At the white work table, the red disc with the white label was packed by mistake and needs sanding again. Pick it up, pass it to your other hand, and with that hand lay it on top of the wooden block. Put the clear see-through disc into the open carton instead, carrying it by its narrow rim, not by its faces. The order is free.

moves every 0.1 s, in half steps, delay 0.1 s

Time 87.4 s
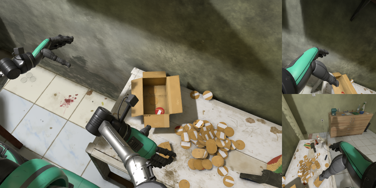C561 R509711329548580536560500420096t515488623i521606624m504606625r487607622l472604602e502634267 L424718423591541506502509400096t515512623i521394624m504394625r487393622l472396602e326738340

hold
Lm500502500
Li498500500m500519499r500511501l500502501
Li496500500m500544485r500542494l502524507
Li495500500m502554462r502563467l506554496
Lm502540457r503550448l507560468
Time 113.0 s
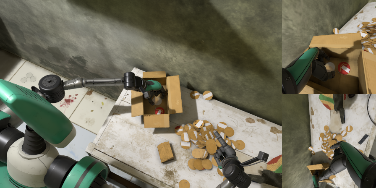C561 R568759346471530591543589485072t515488623i515606624m506544574r490540566l479539560e511772270 L511806416519595477423500436027t515483624i515424625m506456574r490460566l479461559e398758404

L508502455499474498500
L507504462499478498500e514492491
L504506471498484501500
L502502486498492501500
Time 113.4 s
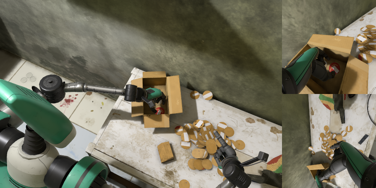C561 R568759346471530591543589485072t515488623i515606624m506544574r490540566l479539560e511772270 L513807408524595480436501423028t515483624i515424625m506456574r490460566l479461559e400757402

hold
hold
hold
L499502498
L501506497
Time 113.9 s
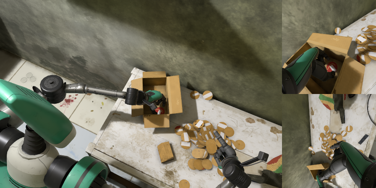C561 R568759346471530591543589485072t515488623i515606624m506544574r490540566l479539560e511772270 L513807407524595480438500422028t515483624i515424625m506456574r490460566l479461559e400757402

L501506497503500501500
L501506497
L501506497
L499510498
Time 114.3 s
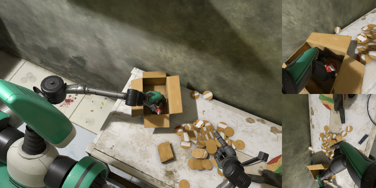C561 R568759346471530591543589485072t515488623i515606624m506544574r490540566l479539560e511772270 L513809407524595481438500422028t515483624i515424625m506456574r490460566l479461559e401758402

L500510500
L500508500
L500508500
L500508500
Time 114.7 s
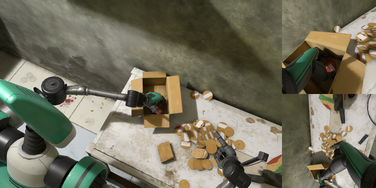C561 R568759346471530591543589485072t515488623i515606624m506544574r490540566l479539560e511772270 L513811407524595481438500422028t515483624i515424625m506456574r490460566l479461559e401759401

L499510498
L500500500
L500498500t500500501
hold
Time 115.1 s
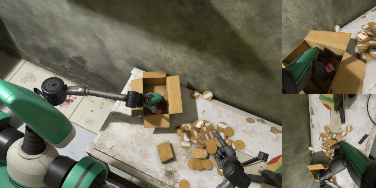C561 R568759346471530591544589485072t515488623i515606624m506544574r490540566l479539560e511772270 L513811407524595481438500422028t515483624i515424625m506456574r490460566l479461559e401759401

hold
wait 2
Lt500497500i500502500
Lt500494500i500505500
hold
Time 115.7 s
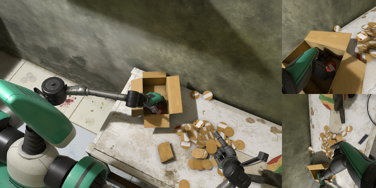C561 R568759345471530591543589485072t515488623i515606624m506544574r490540566l479539560e511772270 L513811407524595481438500422023t515479625i515427625m506457574r490460566l479461559e401759401

Lt500494500i500505500
Lt500494500i500505500
Li500505500
Lt500494500i499500500
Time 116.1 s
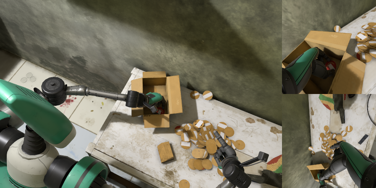C561 R568759345471530591543589485072t515488623i515606624m506544574r490540566l479539560e511772270 L513811407524595481438500422017t515475625i515430626m506457574r490460566l479461559e401759401

Lt500497499i500503499
Lt500492498i501507498m500500498r500499499l500500499
Li501509498m500500497r500500497l501500497
Lt500492498m500500497
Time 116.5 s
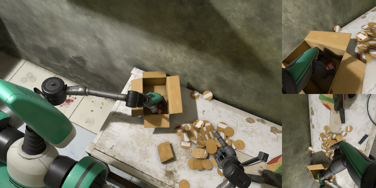C561 R568759346471530591543589485072t515488623i515606624m506544574r490540566l479539560e511772270 L513811407524595481438500422016t516474625i515429625m506456573r490460564l479461558e401759401

Lm500500497r500500497l501499497
Lm500500497r500500497
Lm500500497l500500498
Lm500500497r500499497l500500498
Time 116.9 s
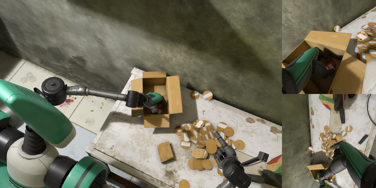C561 R568759345471530591543589485072t515488623i515606624m506544574r490540566l479539560e511772270 L513811407524595481438500422017t516475625i515430625m506456569r490460561l479460555e401759401

Rt500502501i500498501
Rt500507502i500493502 L499490498m500500497r500499498l500499498
Rt500512501i500488501 L498474501499500498500t500494499i501506499m500499498r500499499
Rt500513500i500489500 L498450501m500499500r500499500l500499500
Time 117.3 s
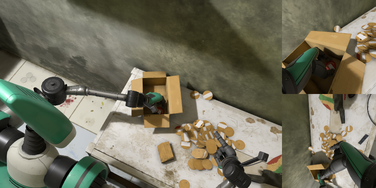C561 R568759346471530591543589485062t515494625i515597626m506544574r490540566l479539560e511772270 L513809407524595481438501422017t515475625i515430625m506456565r490459558l478460553e400758402

Rt500509500i500492499 L498428501497500497500
Rt500505500i499492499 L497412495493498494500m500500502r500500501l501500502e490464516
R497500499 L494402492487496491500r500500501e481454522
R484502503502500508500t500502498i500496500 L490408483481496482500e471456527
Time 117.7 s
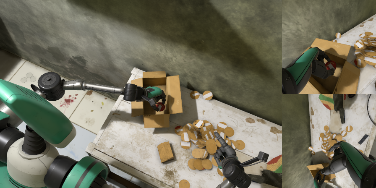C561 R568759346471529591543589485046t515504625i515585625m506544574r490540566l479539560e511773270 L513789405530592475439499421017t515475625i515430625m506456567r490458560l479459554e398751405

R468506508505502515500t500499500i501496501 L485420478475494479500e462464528
R449510515506502523500t500513500i501485499m500500498r500501498l500500498 L485438472472494478500e460482527
R438516518507502530500t500504500i500501500m500500501r500501500l501500500e482534495 L484450470472494478500i500507499e462502527
R431518519510502535500i500505500m500500501e478530486 L485460472473494475500t500493498l500500499e461506525
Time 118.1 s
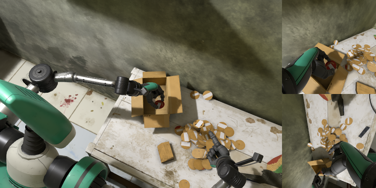C561 R559761348468521593529595488033t515512625i515576625m506544573r490541565l479539559e509778270 L510778399544581462442494419017t515475625i515430625m506456567r490458560l479459555e390747411

R429516518511502537500t500498500r500500501l500500501 L484464470473494475500t500492498i501508498m500500499r500500499e462508522
R427514518511502537500i500502500 L483468468471496476500m500500498e465518519
R425516519511500537500 L484472470471496476500t500495499i501506499m500500499e467528515
R426516521511500537500e467532486 L487474471471494476500t500494499m500500501
